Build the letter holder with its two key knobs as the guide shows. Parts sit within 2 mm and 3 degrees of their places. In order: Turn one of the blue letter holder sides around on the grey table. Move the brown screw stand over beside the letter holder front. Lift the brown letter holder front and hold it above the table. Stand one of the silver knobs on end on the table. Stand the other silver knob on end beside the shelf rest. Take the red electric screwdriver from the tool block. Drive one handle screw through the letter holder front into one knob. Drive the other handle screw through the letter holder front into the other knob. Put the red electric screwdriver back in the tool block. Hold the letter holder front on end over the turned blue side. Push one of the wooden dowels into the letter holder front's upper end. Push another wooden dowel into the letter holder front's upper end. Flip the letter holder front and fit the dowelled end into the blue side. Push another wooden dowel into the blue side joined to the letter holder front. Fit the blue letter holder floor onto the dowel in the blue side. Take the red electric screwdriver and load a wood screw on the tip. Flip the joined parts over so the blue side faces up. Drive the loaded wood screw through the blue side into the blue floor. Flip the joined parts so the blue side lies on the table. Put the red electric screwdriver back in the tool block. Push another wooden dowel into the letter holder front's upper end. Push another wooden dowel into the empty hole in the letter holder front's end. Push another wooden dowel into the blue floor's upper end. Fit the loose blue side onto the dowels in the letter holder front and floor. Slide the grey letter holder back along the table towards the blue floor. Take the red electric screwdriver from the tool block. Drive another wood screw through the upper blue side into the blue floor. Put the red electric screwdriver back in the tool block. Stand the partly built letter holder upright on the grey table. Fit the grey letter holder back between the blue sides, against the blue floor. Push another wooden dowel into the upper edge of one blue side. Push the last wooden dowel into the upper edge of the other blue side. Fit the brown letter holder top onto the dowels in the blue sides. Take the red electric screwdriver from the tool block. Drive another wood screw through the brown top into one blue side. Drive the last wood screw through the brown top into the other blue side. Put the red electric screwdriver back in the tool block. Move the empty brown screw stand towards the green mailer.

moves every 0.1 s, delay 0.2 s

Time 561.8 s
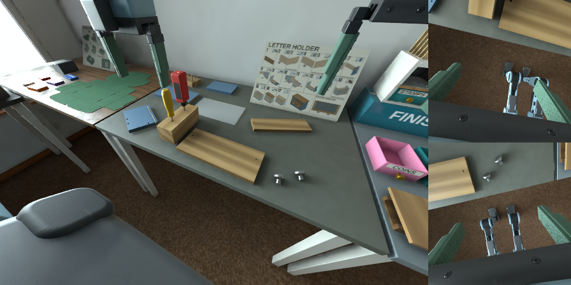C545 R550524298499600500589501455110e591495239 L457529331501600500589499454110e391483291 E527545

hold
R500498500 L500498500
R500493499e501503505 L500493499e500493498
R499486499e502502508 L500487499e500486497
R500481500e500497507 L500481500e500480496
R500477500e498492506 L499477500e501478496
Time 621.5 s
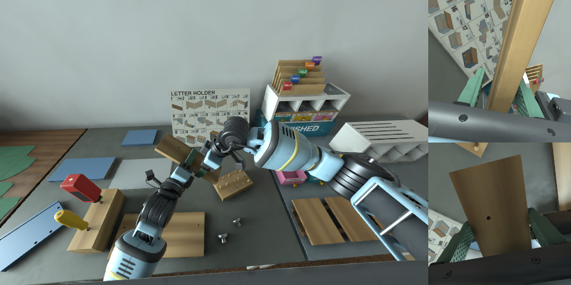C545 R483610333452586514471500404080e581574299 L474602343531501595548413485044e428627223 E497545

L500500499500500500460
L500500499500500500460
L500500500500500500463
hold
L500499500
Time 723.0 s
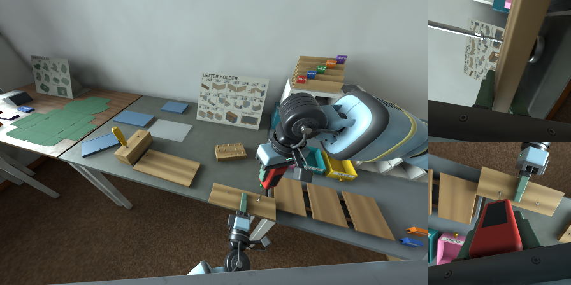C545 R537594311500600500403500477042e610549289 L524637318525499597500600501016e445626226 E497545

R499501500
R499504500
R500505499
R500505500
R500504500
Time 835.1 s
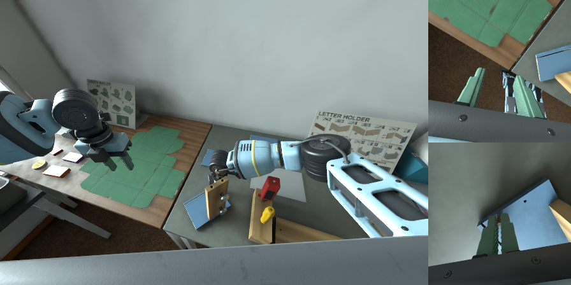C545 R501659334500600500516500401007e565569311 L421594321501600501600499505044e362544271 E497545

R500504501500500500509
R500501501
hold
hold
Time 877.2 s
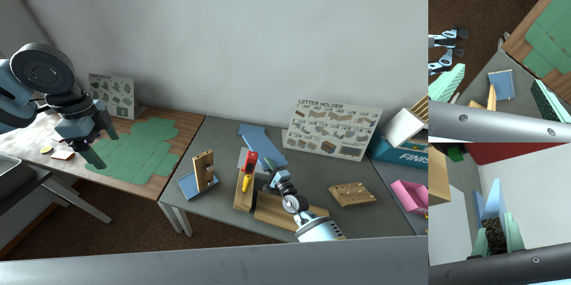C545 R557634360474500596499400500016e591622234 L420575321499600500483500599100e364540273 E497545

hold
hold
R511490497498498507500 L507511505501500496500
R523480495494496515500 L515524512502500491500
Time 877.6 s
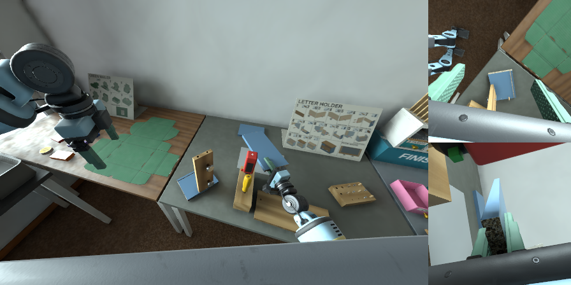C545 R557634360474500596500400500016e591622234 L420575321499600500483500599100e364540273 E497545

R530471494491494521500 L522533516502499488500
R531467493490494525500 L525537519503499486460
R527466495489495528500 L527540520503499485460
R519470497489497529500e545456509 L526539520503499486460
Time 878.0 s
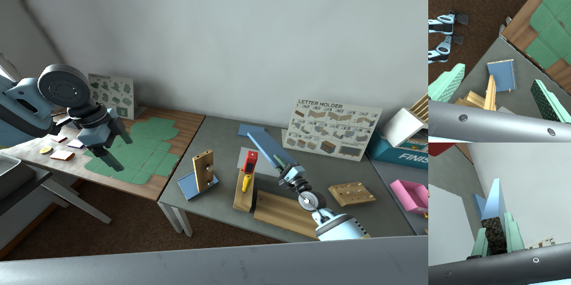C545 R568623357465504594529405515016e610611233 L429587327516599503482500598096e365547274 E497545

R509481499494498519500e527469508 L516525513503499491460
R502493499499499507500e515481508 L505509505502500496460
R499496499e510486507 L501501501501500498460
R498493500497501509500e505494504 L508513505501500495461
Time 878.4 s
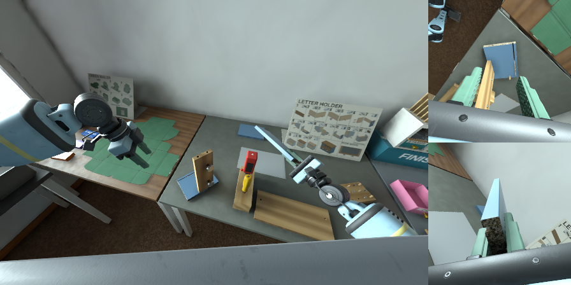C545 R573615357461504592553419526016e623597236 L436598333529595506481499598039e366553275 E497545

R497484502493502522500e499501501 L519528514502499489500
R490483504491503529500e501497507 L526539520502499486500
R484483506491504530500e504492515 L526538521503499485500
R480487507490505530500e500496517 L526539520504499485500
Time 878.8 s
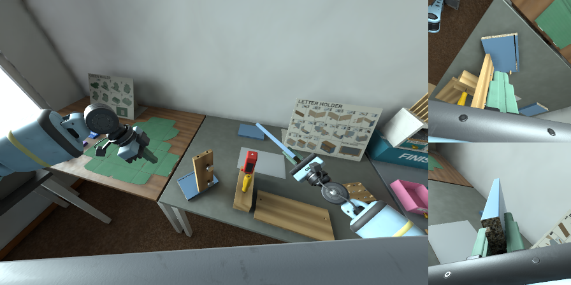C545 R572611357463503593573439531016e625594239 L443609339542591509480500598000e368560277 E497545

R478488506490505531500e495504516 L527539521504499485500
R472484509489504528500e494502522 L527537522504499485500
R465485513486501524500e494496532 L527540521503499484500
R462482516488497511500e496487539 L525536521504499485500
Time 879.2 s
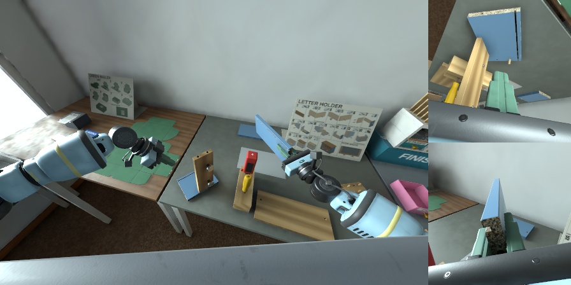C545 R564607360469503595592477531016e625592245 L453623346558580513479500598000e373569278 E497545

R463486515490492494500e497479541 L523535519504499486500
R466488515492488482500e496475541 L521531517503499487500
R469486515495485476500e493474539 L519525516503499489500
R471489514496484473500e489476538 L514521511502499492500
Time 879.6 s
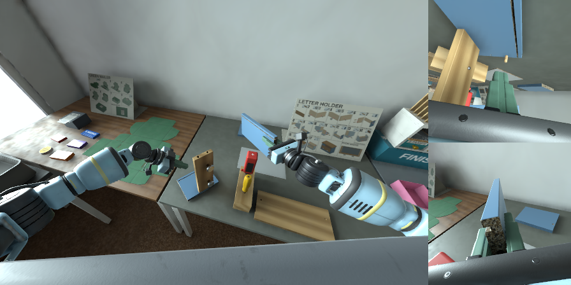C545 R549602366463521591591489539016e624586261 L464639354574565517478500598000e384584280 E497545

R472489513497484472500e485474539 L507511506501499496500
R472490513497484472500e481471540
R472489513496484472500e476469541
R471491512493486473500
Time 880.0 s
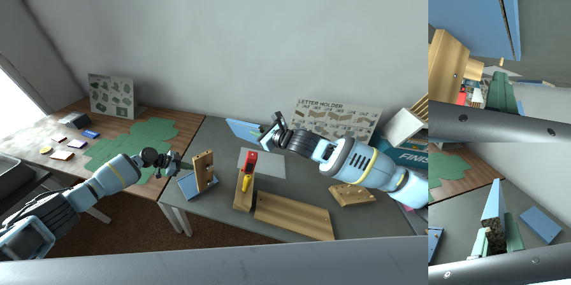C545 R535598373457549576564457563016e618571283 L468646359580558519477500597000e394593281 E497545

R467492508487489477500
R463492502480494484500 L500499500
R464494493475503494500
R466498487473511501500
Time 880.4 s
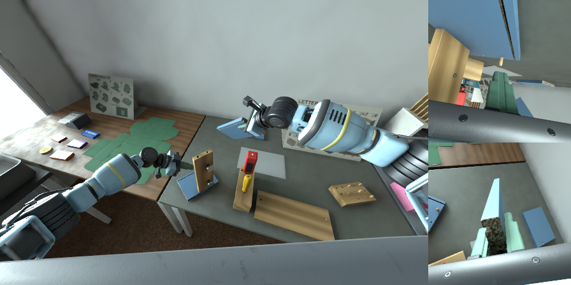C545 R523595376465573559538454580016e606561296 L468646359579558519477500597000e393593281 E497545

R468500485474516504500
R467501485475519502500
R465503486478521496500e446489515
R463505487480522491500e437486513
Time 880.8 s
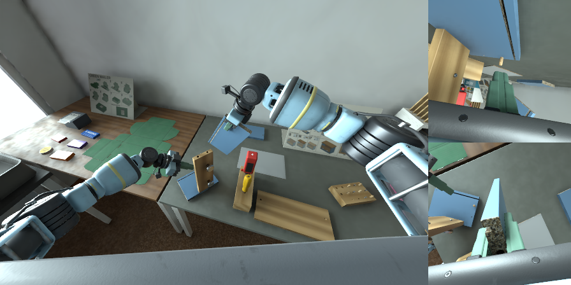C545 R506595370474593526556493583016e581554310 L468646359579558519477500597000e393593281 E497545

R465506489484521488500e433487509
R468508490486519486500e430491502
R478511493491513489500e446496497
R488517496496507494500e469504496
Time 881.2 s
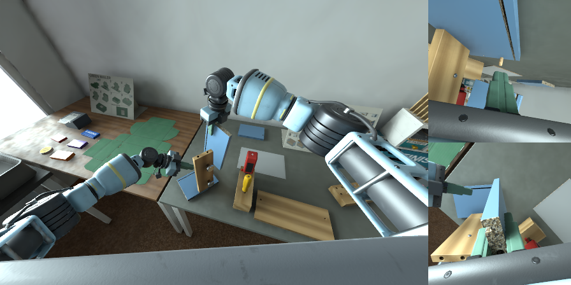C545 R493598366492600506576502565016e560550314 L468647359579558519477500597000e394593281 E497545

R497515499499503498500e488506499
Re496502500
hold
R500498500499500500500
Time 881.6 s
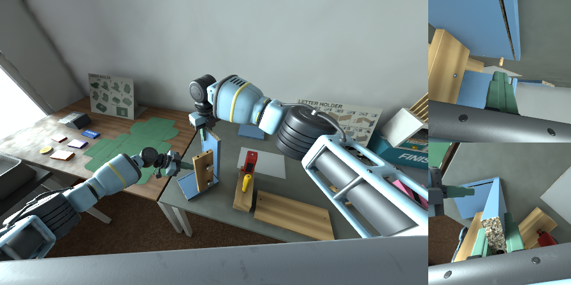C545 R488604365501600500582499557016e544551313 L468646359579558519477500597000e394593281 E497545

hold
hold
hold
hold
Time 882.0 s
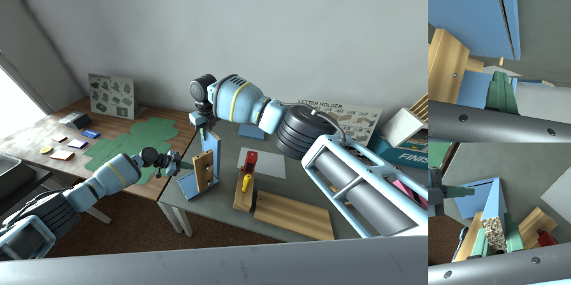C545 R488604365501600500582500557016e544551313 L468646359579558519477500597000e394593281 E497545

R501499500499501500500
hold
hold
hold
R499503499
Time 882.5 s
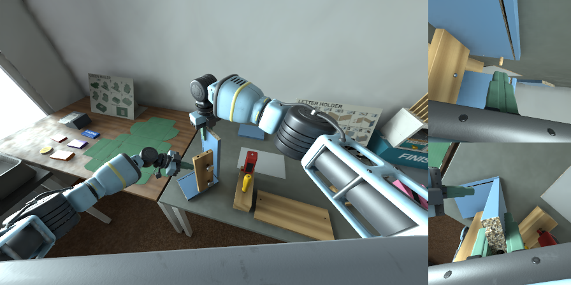C545 R488604365501600499583500556016e544551313 L468646359579558519477500597000e394593281 E497545

R499507498
R499509498
R499508499
R499505499
hold
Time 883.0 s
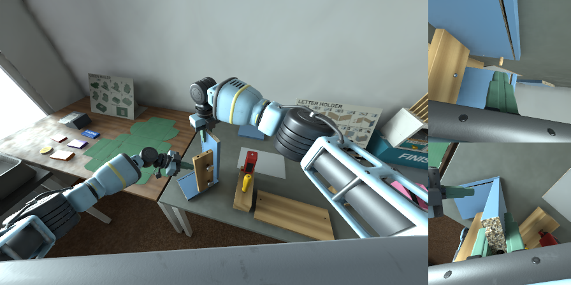C545 R488606364501600499583500556016e544552312 L468646359579558519477500597000e394593281 E497545

hold
R501502500
R501506500
R500507500
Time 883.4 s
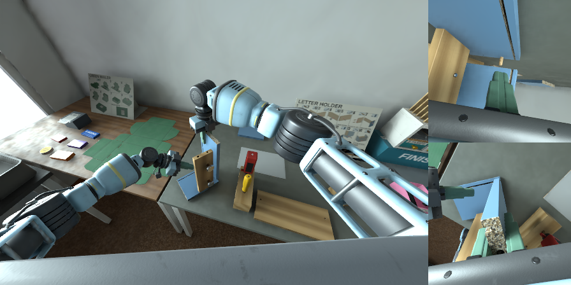C545 R488608364501600499583500556016e543553312 L468646359579558519477500597000e394593281 E497545

R500505500
R500503500
hold
R500501500500501500500
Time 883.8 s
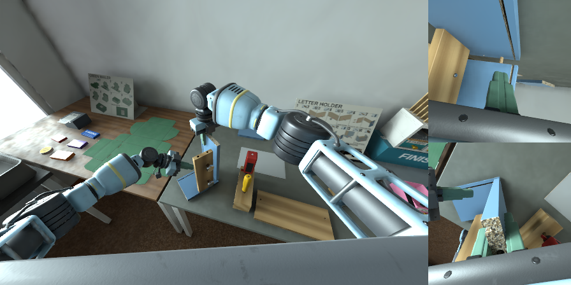C545 R488610364501600499583500556016e543555312 L468646359579558519477500597000e394593281 E497545

hold
hold
R500503500
R500505500
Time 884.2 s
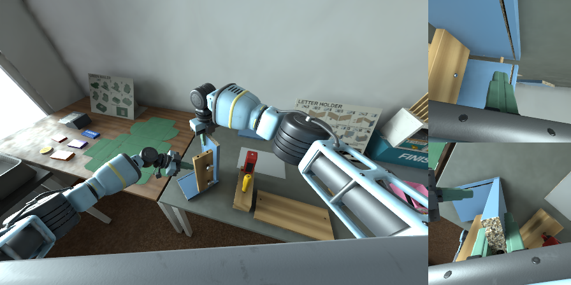C545 R488611364501600499583500555016e543555312 L468646359579558519477500597000e394593282 E497545

R500506500
R500507500
hold
hold
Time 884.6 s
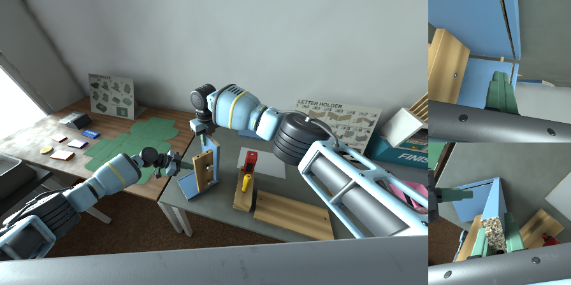C545 R488612365501600499583500555016e543555312 L468646359579558519477500597000e394593282 E497545

hold
R500509500
R501513499500500500500
R501516499
R501518499500500500500
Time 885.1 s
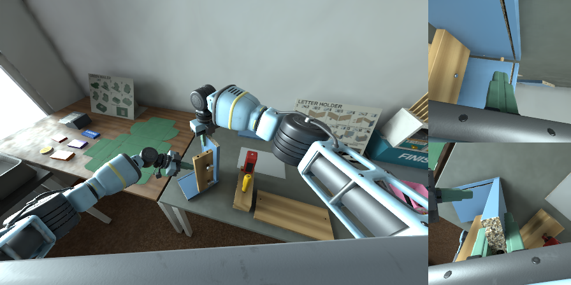C545 R488612365501600499583500555016e543556312 L468647359579558519477500597000e394593282 E497545

R501521499
R501522499
R501521499
R501520499500500500500
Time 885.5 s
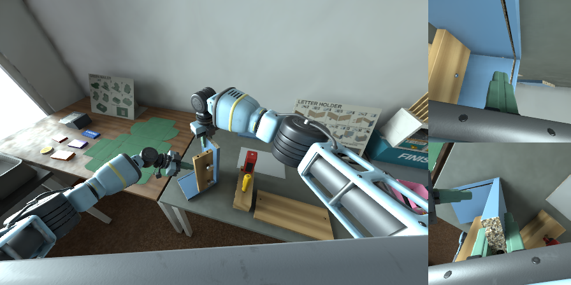C544 R488614365500600500583500555016e543557313 L468647359579558519477500597000e394593282 E497545

hold
hold
R501521499
R501523499
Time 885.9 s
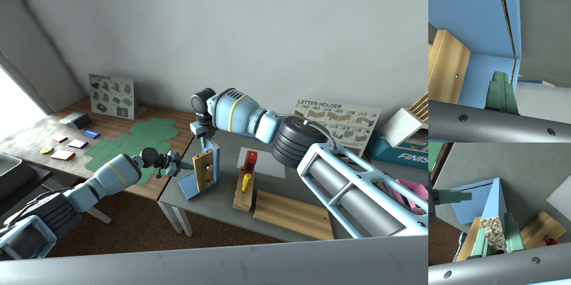C544 R488614365500600500583500555016e543557313 L468647359579558519477500597000e394593282 E497545

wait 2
R502522499
hold
R502521499
R502517499
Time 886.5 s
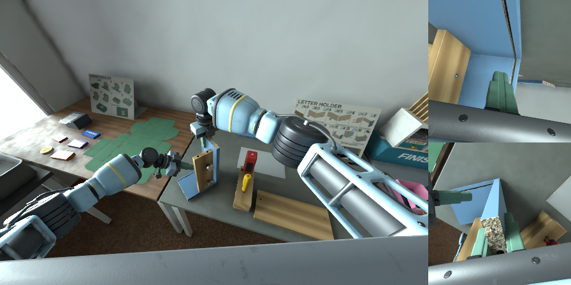C544 R488615365500600500583500555016e543557313 L468647359579558519477500597000e394593282 E497545

R502511499
R502506499
R501502500
R501501500
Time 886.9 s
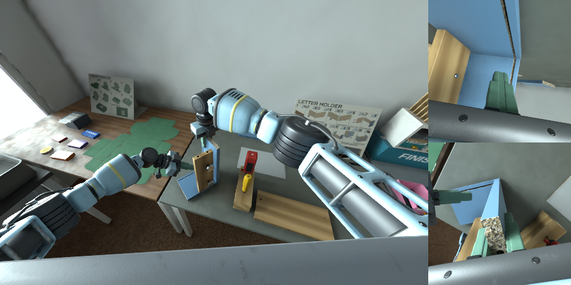C545 R488614364500600500583500555016e544557312 L468646359579558519477500597000e394593281 E497545

hold
hold
hold
R501502500500500500528
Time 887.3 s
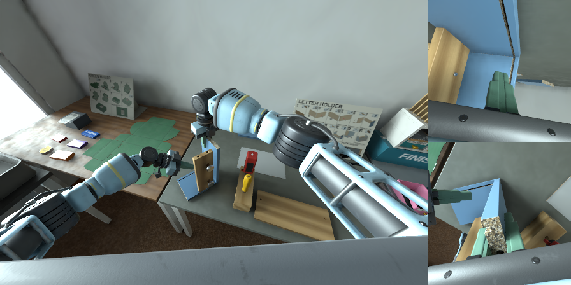C545 R488614364500600500583500555016e544557312 L468646359579558519477500597000e393592281 E497545

R502502500
hold
hold
hold
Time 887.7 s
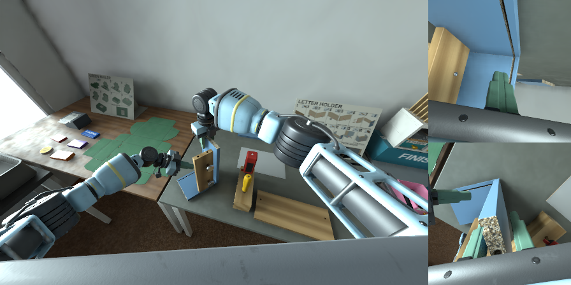C545 R488614365499600500583500555039e545558312 L468646359579558519477500597000e393593282 E497545

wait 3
R500502500
R500503500
hold
hold
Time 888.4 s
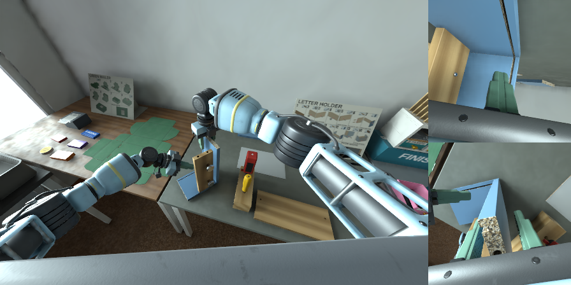C545 R488615365500600500583500555044e545558312 L468646359579558519477500597000e394593282 E497545

hold
R500490499e501491502 L490494498
R500478499e502485503 L479486495501500501500
R500469500 L473479493505502503500
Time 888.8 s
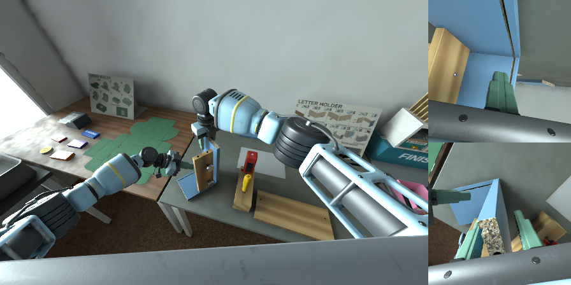C545 R488615364500600500583500555044e545558312 L468646359580558519477500597000e394593281 E497545

R500469499 L474480491509504506500
R506468498500503500500 L478481493516506512500
R514469495499507500510 L483483494522508516500
R527477490499514500500 L486483494524509517500
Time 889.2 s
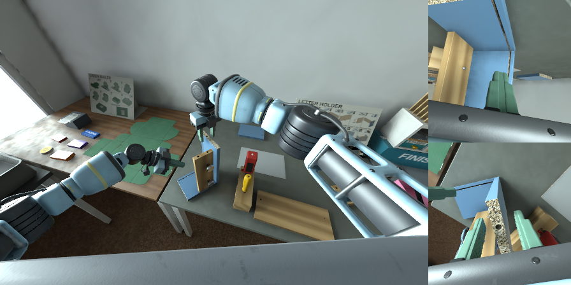C545 R489602364500600500584500555044e546551313 L457637356576561522481488597000e383588277 E497545

R539486485500520500513 L486483494524509518500
R546494483500524500500e555502499 L486483495525509518500e480480490
R547499482499525500500e553502495 L487482495525510518500
R546501482499524500500 L486482495525510518500
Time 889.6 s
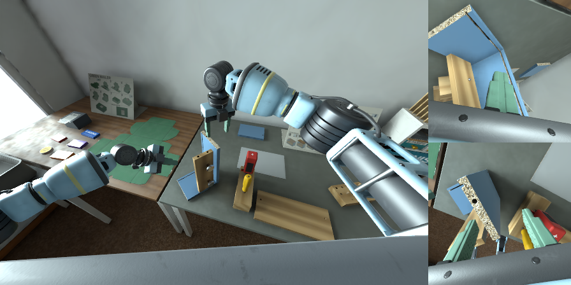C545 R504592358500600501596500529067e566548314 L450628353560569540505447585000e370577271 E497545

R546502482499524500500 L486482496525509517500
R545507482499524500500 L486482495525509517500
R542513483499522500500 L486481495525509518500
R532517487499517500500 L486480496525509518500
